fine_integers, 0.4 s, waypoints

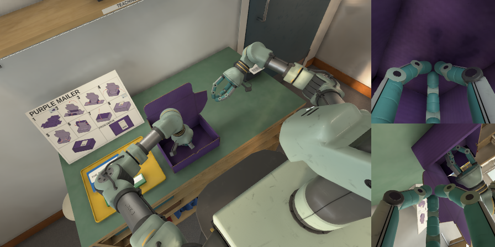R 541 -205 976, 3 80 -59, -34 57 75, 6, tips 0 -11 146, 10 6 147, -9 5 146. L 484 0 851, 3 -20 -98, 44 88 -17, 6, tips 0 11 146, 10 -6 147, -9 -6 147. Base. Camera 51 164 1670, 54 -21 -82, -53 -84 -13
54131,-20477,97641,-4375,26165,13110,560,0,-1087,14619,962,566,14656,-905,506,14641,48435,-35,85136,6902,29740,-2960,596,0,1096,14647,953,-586,14695,-925,-555,14652,0,0,0

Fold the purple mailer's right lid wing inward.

59426,-21457,98441,-6325,24039,14338,564,0,-1109,14630,967,580,14654,-931,499,14658,48435,-35,83136,6886,29731,-2961,617,0,1090,14722,947,-575,14697,-972,-597,14710,56,60,-2
